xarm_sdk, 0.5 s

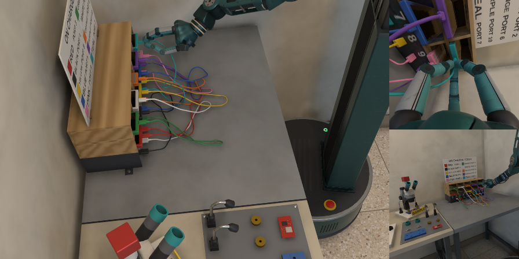R 604 23 151, 98 19 -10, 21 -67 72, 1, tips 0 -9 152, 8 5 154, -8 5 152. Base. Camera 245 1081 1058, 13 -61 -78, -99 -14 -6
arm.set_servo_cartesian([604.3, 22.7, 150.9, 98.1, -43.7, 95.6])
arm.set_gripper_position(8)
arm.move_thumb(0.0, -8.8, 152.5)
arm.move_index(7.8, 4.5, 153.5)
arm.move_middle(-7.9, 4.6, 152.5)
base.move(0.0, 0.0, 0.0)

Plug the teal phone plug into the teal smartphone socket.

arm.set_servo_cartesian([610.5, 23.6, 151.7, 97.8, -43.6, 95.9])
arm.set_gripper_position(1)
arm.move_thumb(0.0, -7.9, 151.6)
arm.move_index(5.9, 3.0, 151.4)
arm.move_middle(-7.2, 4.4, 152.0)
base.move(0.1, 0.0, 0.0)
